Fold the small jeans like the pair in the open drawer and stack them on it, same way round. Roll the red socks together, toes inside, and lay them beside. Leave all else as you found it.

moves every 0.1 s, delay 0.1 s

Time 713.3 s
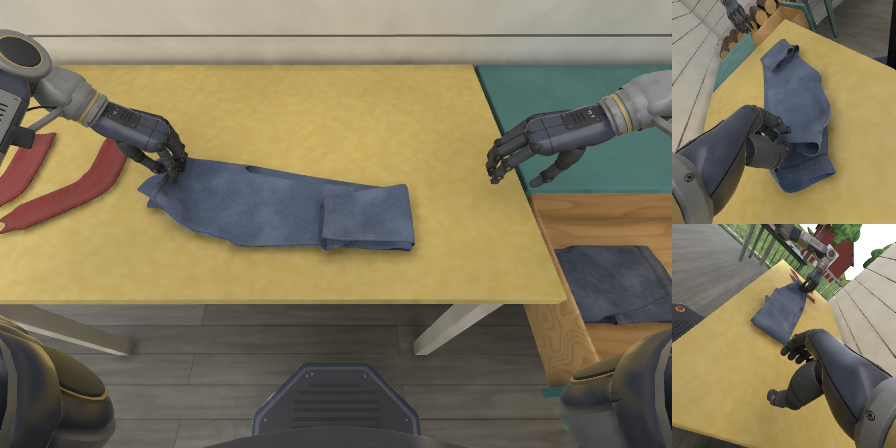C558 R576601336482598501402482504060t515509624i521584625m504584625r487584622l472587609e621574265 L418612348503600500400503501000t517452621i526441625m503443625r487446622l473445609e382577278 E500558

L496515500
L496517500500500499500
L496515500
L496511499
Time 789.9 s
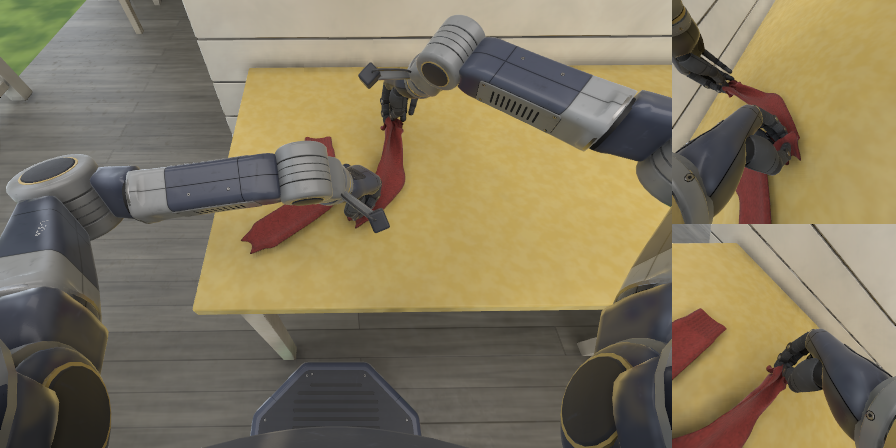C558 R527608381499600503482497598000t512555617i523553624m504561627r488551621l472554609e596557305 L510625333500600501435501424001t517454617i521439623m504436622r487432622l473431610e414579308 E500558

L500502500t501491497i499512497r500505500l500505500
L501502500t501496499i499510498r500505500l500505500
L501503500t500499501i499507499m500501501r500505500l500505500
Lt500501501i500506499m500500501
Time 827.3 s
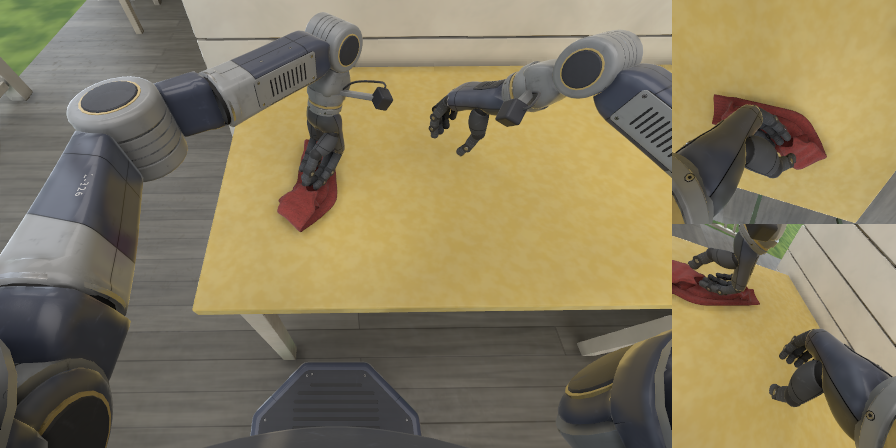C558 R552602360495600505435493576044t515518625i521576625m504576626r488577621l472578609e618564277 L487616347454561436464421450022t515472624i521435625m504434625r487434621l473432610e440561319 E500558

L501491502508499495500t500503500i500496500m500497500r500496500l500497500
L498489499511498493500e474491497
L496487497513497491500t500504500i500496500m500496500r500496500l500496500e467491495
L496486495514497490500m500497500
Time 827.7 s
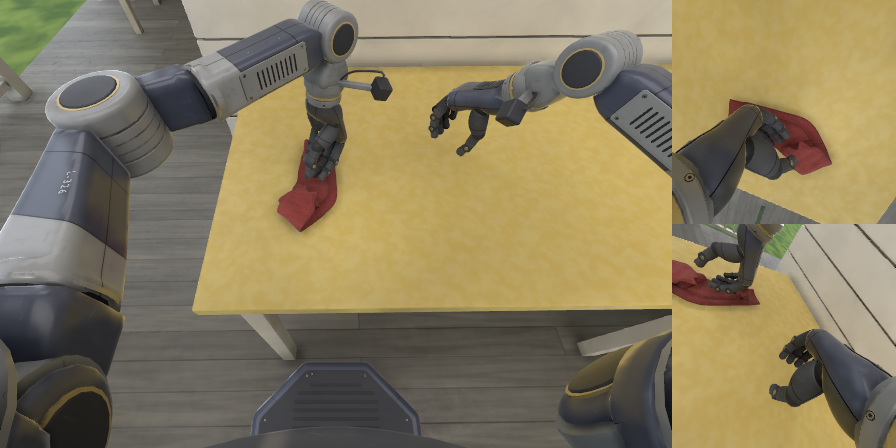C558 R552602360495600505435493576044t515518625i521576625m504576626r488577621l472578609e618564277 L488612349460572443459430441028t515475624i521431625m504431625r487430621l473429610e434558318 E500558

L497486495514497490500t500504500i500497500m500496500r500497500l500496500
L497489495514497491500
L496493495514498491500t500503500i500497500m500497500r500497500l500497500
L496496494514498491500i500498500
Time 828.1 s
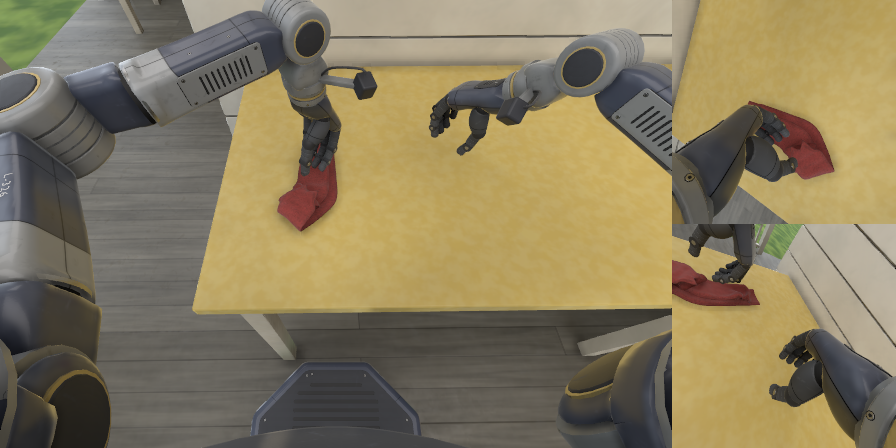C558 R552602360495600505435493576044t515518625i521576625m504576626r488577621l472578609e618563277 L488607348474587459454451426036t515479624i521428625m504427625r487427621l473425610e419556314 E500558

L495498493514498491500t500502500i500498500m500498500r500498500
L495499492515498491500t500502500
L495500491515497492500t500502500i500498500m500498500r500498500l500498500
L494501490514497492500m500499500e474507482
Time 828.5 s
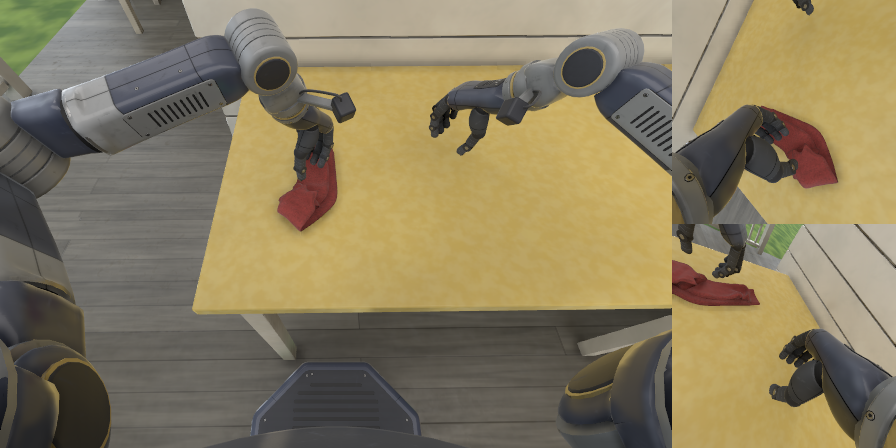C558 R552602360495600505435493576044t515518625i521576625m504576626r488577621l472578609e618564277 L487606347487597479451476416041t515481624i521425625m504425625r487424621l473423610e406559308 E500558

L493502489514498491500t500502500i500498500m500498500r500498500l500498500e476509480
L493503488515498491500m500499500e477516478
L494503488514498492500
L496501493508499495500
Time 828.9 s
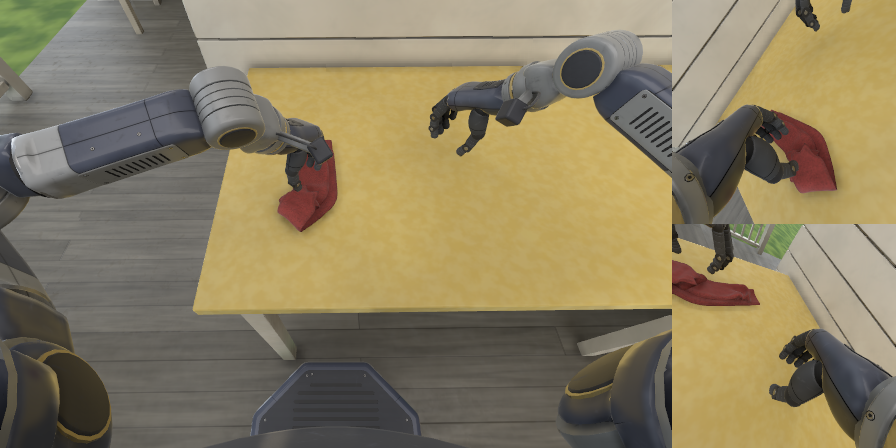C558 R552602360495600505435493576044t515518625i521576625m504576626r488577621l472578609e618564277 L485608343501600502453502412045t515483624i521423625m504423625r487422621l473421610e395565299 E500558

hold
L500500499
hold
hold
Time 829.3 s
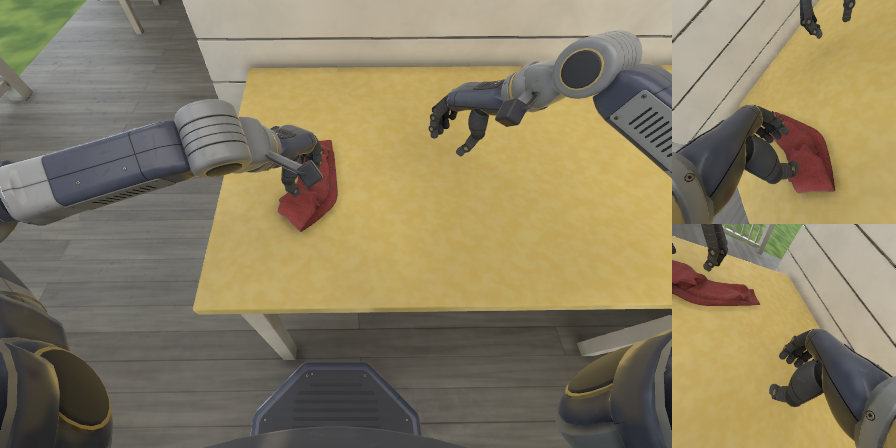C558 R552602360495600505435493576044t515518625i521576625m504576626r488577621l472578609e618564277 L484608342505599509454510412046t515483624i521423625m504423625r487422621l473421610e392568296 E500558

L499500497
L498500496501501500500
L496500494501502500500
L496500491501503500500i500501500m500501500r500501500
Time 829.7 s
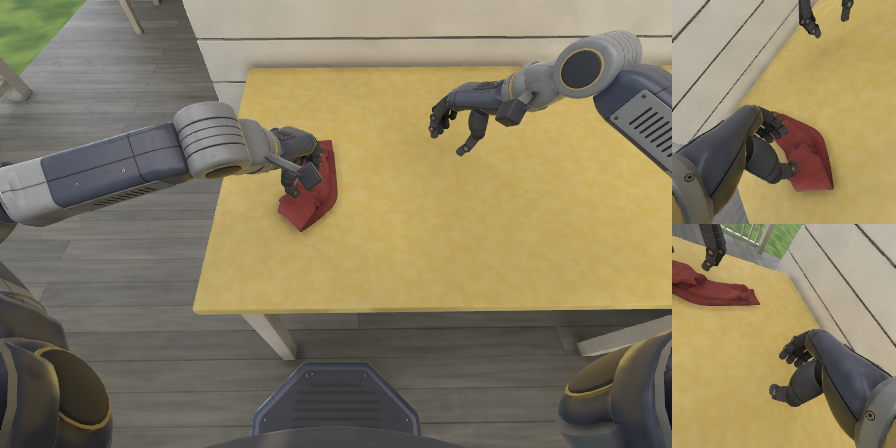C558 R552602360495600505435493576044t515518625i521576625m504576626r488577621l472578609e618564277 L484608341505599509454511412046t515483624i521423625m504423625r487422621l473421610e392568295 E500558

L495501489501504499500
L494502489501505499500t500499500l500501500
L494504488501505499500
L494506487501505499500r500501500
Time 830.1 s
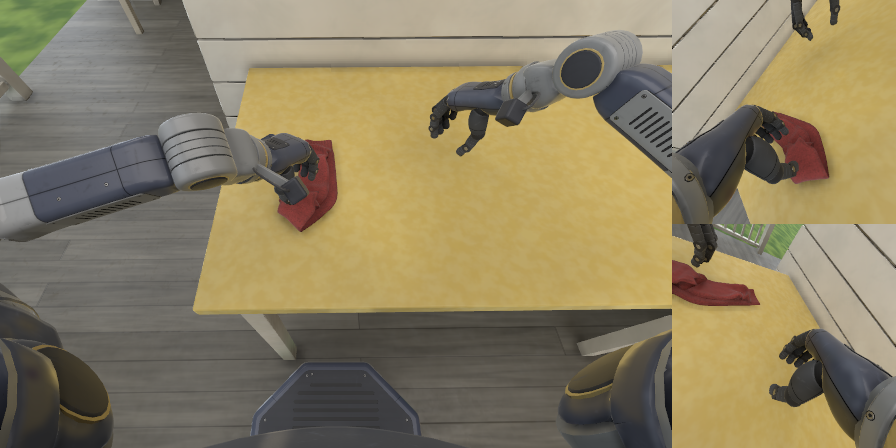C558 R552602360495600505435493576044t515518625i521576625m504576626r488577621l472578609e618564277 L482609337506599510449512415045t515483624i521424625m504424625r487423621l473421610e388570290 E500558

L494507489502506499500i500501500m500501500
L495507491502506499500l500501500
L497507493501506499500t501494500i500503500m500502500
L498508494501506499500t500499500i500501500m500501500
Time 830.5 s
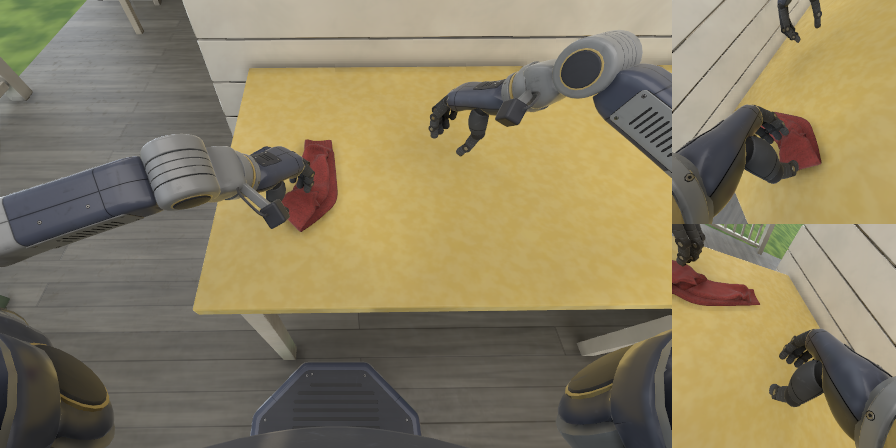C558 R552602360495600505435493576044t515518625i521576625m504576626r488577621l472578609e618564277 L479612333509599512441515421043t515482624i521424625m504424625r487424621l473422610e383573282 E500558

L499510497e497502494
L499511499501502500500t500502500i500499500e500503497
L499511499
L500511499
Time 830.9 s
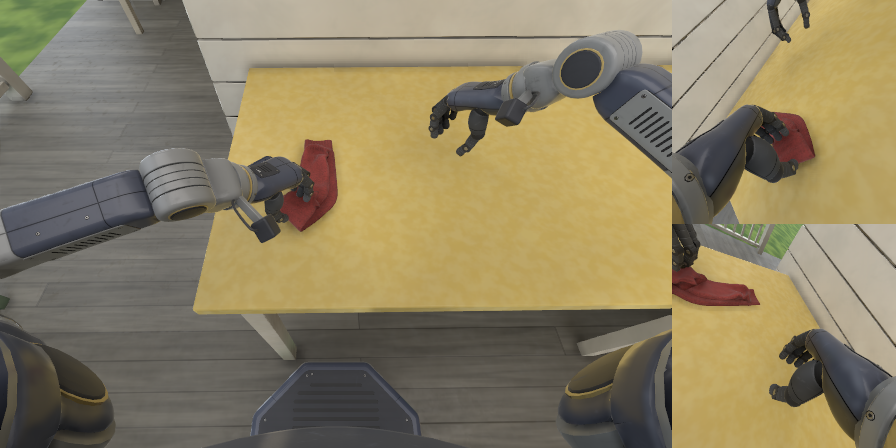C558 R552602360495600505435493576044t515518625i521576625m504576626r488577621l472578609e618564277 L479616332510599513437516424041t515481624i521425625m504425625r487424621l473422610e382574280 E500558

L500511499
L499509499
L499507499
L500504500
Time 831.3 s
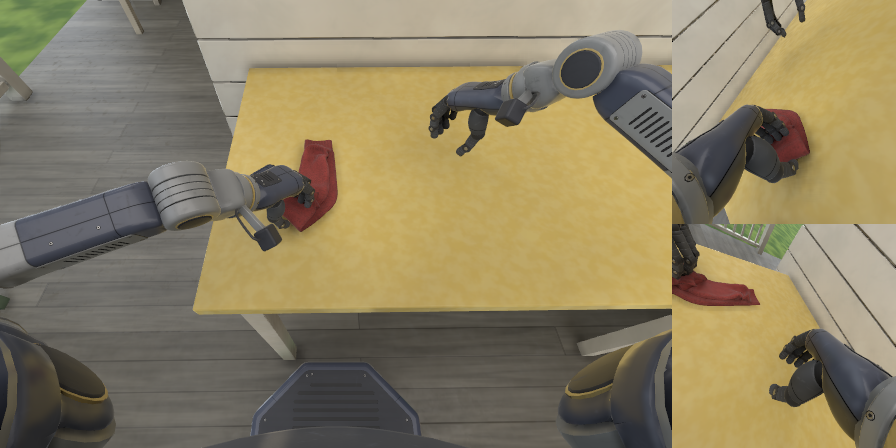C558 R552602360495600505435493576044t515518625i521576625m504576626r488577621l472578609e618564277 L479622332510599513437517424041t515481624i521425625m504425625r487424621l473422610e383578278 E500558

L500502499
hold
hold
hold
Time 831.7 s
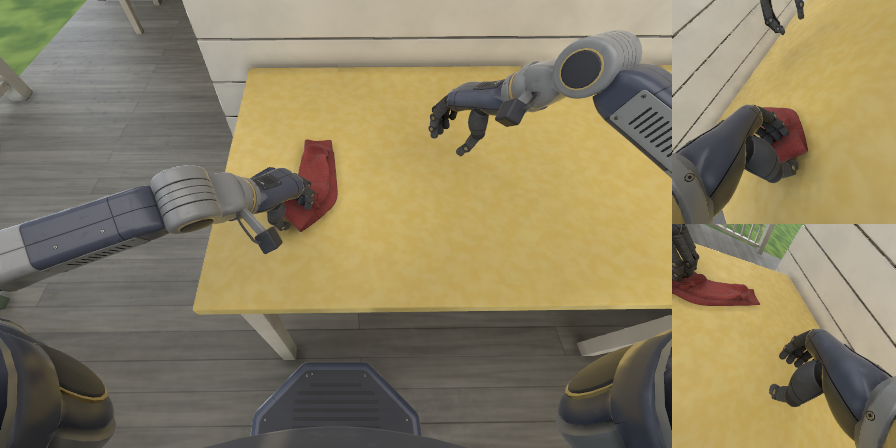C558 R552602360495600505435493576044t515518625i521576625m504576626r488577621l472578609e618564277 L479623332510599513437517424041t515481624i521425625m504425625r487424621l473422610e383579278 E500558

hold
L500501500
hold
hold
Lm500499500
L500501499
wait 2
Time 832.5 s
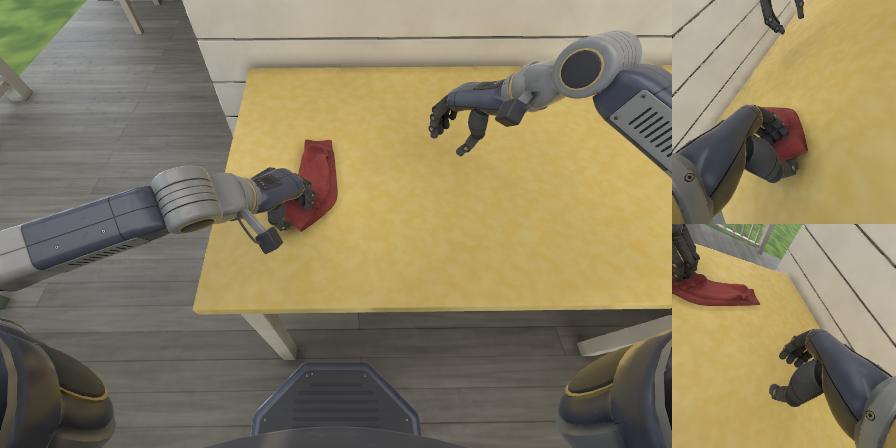C558 R552602360495600505435493576044t515518625i521576625m504576626r488577621l472578609e618564277 L479623332510599513437517424041t515481624i521425625m504425625r487424621l473422610e383579278 E500558

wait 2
L500501500t500496500i500502500m500501500r500506500l500506500
L501501501t501487498i500507499m500503499
L501501501501500499500t502474493i500514497m500507498r500505500
L501501501t503471490i499516496m500509498r500504500l500503500
